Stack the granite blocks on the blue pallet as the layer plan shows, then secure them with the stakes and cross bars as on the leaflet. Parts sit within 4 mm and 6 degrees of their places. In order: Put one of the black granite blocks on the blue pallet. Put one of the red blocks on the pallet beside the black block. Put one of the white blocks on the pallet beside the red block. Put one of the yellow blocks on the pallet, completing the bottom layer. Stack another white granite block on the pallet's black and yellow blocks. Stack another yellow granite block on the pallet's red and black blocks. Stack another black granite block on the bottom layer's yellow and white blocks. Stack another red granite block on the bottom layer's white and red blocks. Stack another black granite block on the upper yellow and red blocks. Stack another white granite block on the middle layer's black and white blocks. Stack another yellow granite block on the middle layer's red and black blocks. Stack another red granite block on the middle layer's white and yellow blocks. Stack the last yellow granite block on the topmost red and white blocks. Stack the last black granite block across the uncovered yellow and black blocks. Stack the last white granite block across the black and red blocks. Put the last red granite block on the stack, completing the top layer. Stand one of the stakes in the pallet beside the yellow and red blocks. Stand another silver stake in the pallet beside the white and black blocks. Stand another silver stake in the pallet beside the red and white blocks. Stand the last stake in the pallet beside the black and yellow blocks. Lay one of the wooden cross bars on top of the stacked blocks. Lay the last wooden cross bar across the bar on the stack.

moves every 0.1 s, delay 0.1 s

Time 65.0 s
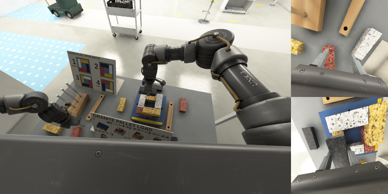C559 R503645348500600500480500402045e556552330 L382665292500600500600500496068e340557267

L479507471500487500500
L486504480500491500500
L493502489500495500500
hold
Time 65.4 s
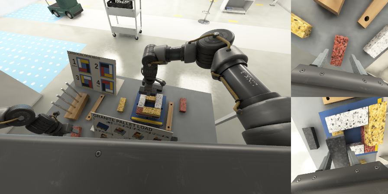C559 R503645348500600501480501402045e556552330 L375668283500600500599500511068e338556256

hold
R500498500
hold
hold
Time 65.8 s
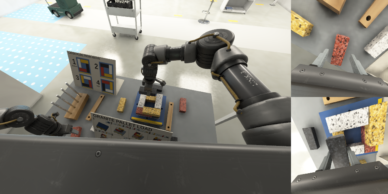C559 R503645348500600501480501402045e556552330 L375668283500600500599500511068e337556256

hold
L501500500
hold
hold
hold
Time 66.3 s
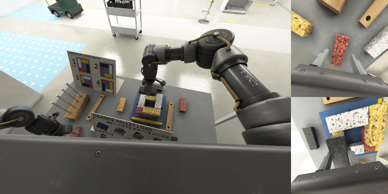C559 R503645348500600501480501402045e556552330 L375668283500600500599500511068e337556256

R500507499499500499500 L500506500
R501517499 L500513501
R501522499499500499500 L500518501500501501500
R501522500 L500519501
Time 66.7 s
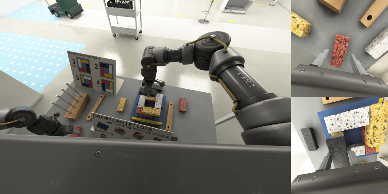C559 R504650348502600499480500402045e554556330 L375671283500600500599500511068e338558260

R501516498 L500517500
R502510496 L500515499e503510506
R502504496 L500512499
R502502497 L500509499
